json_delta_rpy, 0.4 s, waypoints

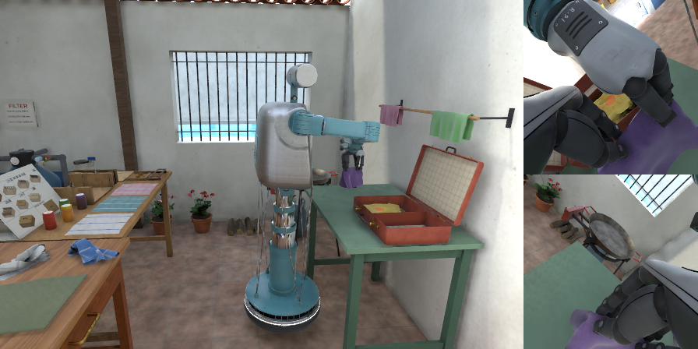R 381 106 216, 0 0 -100, 0 100 0, 4, tips 15 32 125, 22 50 125, 6 52 126. L 457 107 216, 0 0 -100, 0 100 0, 1, tips 16 -33 125, 22 -50 126, 4 -48 126. Base. Camera -260 -1624 682, 8 96 -27, 100 -8 0

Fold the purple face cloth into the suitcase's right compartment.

{"right": {"position": {"x": 32.1, "y": -59.6, "z": 12.1}, "grip": 0.00, "thumb": {"thumb_x": 3.4, "thumb_y": 30.3, "thumb_z": -12.5}, "index": {"index_x": -3.5, "index_y": -20.3, "index_z": -9.9}, "middle": {"middle_x": -1.1, "middle_y": -9.3, "middle_z": -5.2}}, "left": {"position": {"x": 31.5, "y": -60.5, "z": 11.7}, "rotation": {"roll": 0.0, "pitch": 0.1, "yaw": 0.0}, "grip": 0.00, "thumb": {"thumb_x": 2.6, "thumb_y": -31.4, "thumb_z": -13.5}, "index": {"index_x": -3.6, "index_y": 20.8, "index_z": -10.3}, "middle": {"middle_x": 0.8, "middle_y": 9.9, "middle_z": -5.4}}, "base": {"forward": -0.1, "left": 0.0, "turn_left": 0.0}}
